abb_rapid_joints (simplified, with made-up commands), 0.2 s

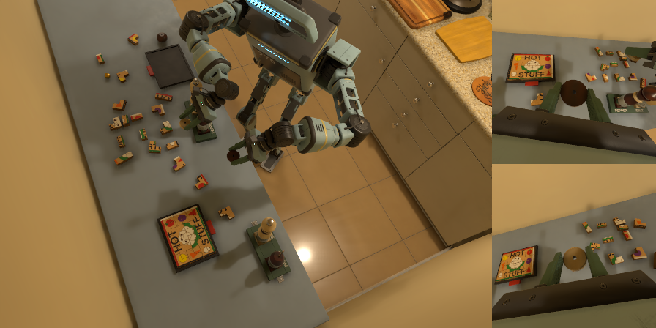R joints 139 7 -102 77 -116 94 98, 657 -72 270, 67 -40 -63, -51 -86 0, 43. L joints 126 44 -83 88 -82 54 -1, 660 159 277, 53 -55 -65, -72 -70 0, 47. Torso joints 413. Base. Camera 1221 464 1514, -41 -18 -90, -59 80 10
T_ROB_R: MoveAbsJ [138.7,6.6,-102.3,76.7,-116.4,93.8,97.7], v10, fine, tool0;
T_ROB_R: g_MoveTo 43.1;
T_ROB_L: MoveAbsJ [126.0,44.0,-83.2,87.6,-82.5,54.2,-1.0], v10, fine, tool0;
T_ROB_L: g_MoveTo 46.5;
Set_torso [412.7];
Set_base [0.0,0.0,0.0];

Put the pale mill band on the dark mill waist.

T_ROB_R: MoveAbsJ [138.7,5.6,-102.1,75.6,-116.3,93.9,97.4], v40, fine, tool0;
T_ROB_R: g_MoveTo 37.9;
T_ROB_L: g_MoveTo 41.8;
Set_base [0.2,0.2,0.0];
